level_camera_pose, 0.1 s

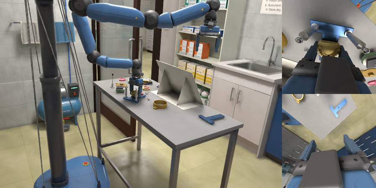R 362 196 1285, 0 100 0, 100 0 -5, 94. L -16 603 1663, 0 100 0, -78 0 63, 68. Base. Camera 648, 1 34 94, 100 -4 0
R591549571500600500600500495094 L496651666500600500422500563068 B500500500

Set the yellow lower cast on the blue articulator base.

L496651666500600500422500563080
